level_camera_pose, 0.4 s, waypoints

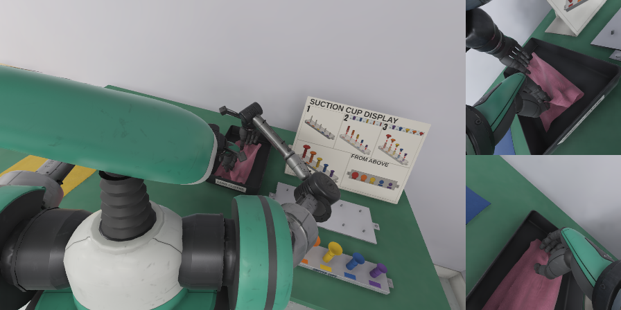R 114 596 740, -4 99 -10, 29 11 95, 34, tips 15 22 124, 21 71 125, 4 71 125, -12 72 121, -28 74 109. L 54 590 586, 0 100 1, -57 1 -82, 0, tips 14 -37 125, 22 -50 126, 4 -49 126, -12 -47 122, -28 -49 110. Base. Camera 619, 8 67 74, 99 -11 0
R528649435496599490529511595034t500500500i500500500m500500500r500500500l500500500 L513648397500600501443501418000t500500500i500500500m500500500r500500500l500500500 B500500500

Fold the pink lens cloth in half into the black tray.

R528650435496599489528511595036i500503501 L513649397500600501443500418000t502485495i499508498m500506497r500499500
